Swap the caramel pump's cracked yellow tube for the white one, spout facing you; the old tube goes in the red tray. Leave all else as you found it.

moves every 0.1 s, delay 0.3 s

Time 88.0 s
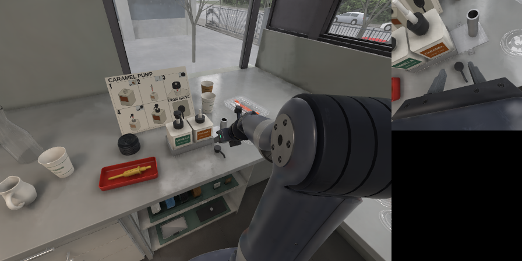C540 R526621382475578558594506533055e532524280 E490540

R499510500505495500500
hold
R500500500
hold
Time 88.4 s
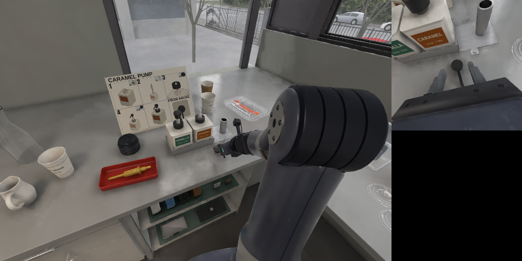C540 R526632382466571562588500547055e535527290 E490540

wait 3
R500500500
hold
hold
R500499500
hold
R500500500
R498503503
R496507506500500500495
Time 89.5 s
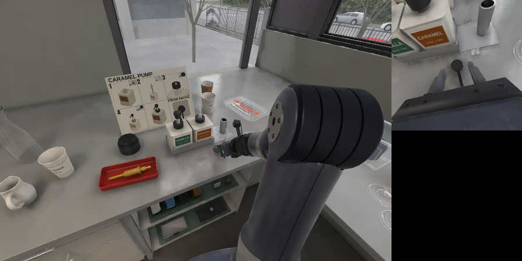C540 R526632383465570562587500549055e535527291 E490540

R494512511
R493515513500500500494
R494513512
R496509508
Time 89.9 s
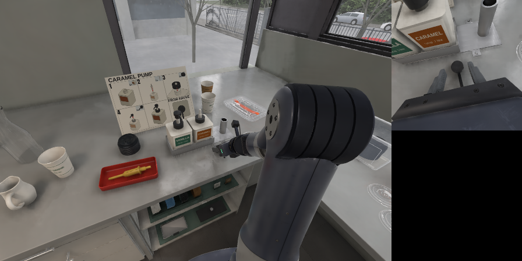C540 R524635386465570562587500549050e536528296 E490540

R498504503
hold
R500499500
R500499500500500500460
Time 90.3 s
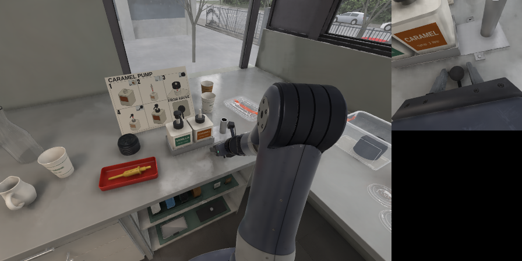C540 R522640389465571562587500549049e535531301 E490540

R500500499500500500460
R501499499500500500460
R501499499500500500465
hold
R500500500
